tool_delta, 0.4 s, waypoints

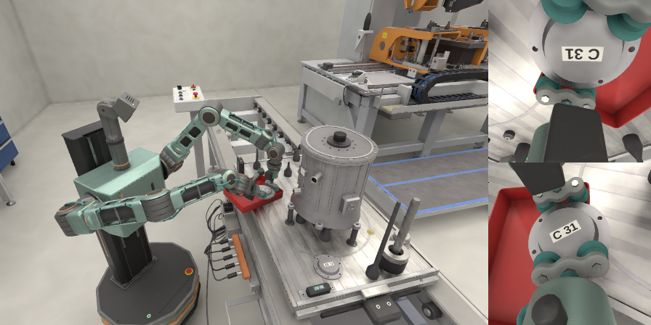R 72 750 985, 48 67 57, 76 2 -65, 40. L 125 768 1047, -8 99 -9, -76 0 65, 40. Camera 830, 0 51 86, 100 1 0

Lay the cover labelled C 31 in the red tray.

R514459518496499504500 L484534498498500506500
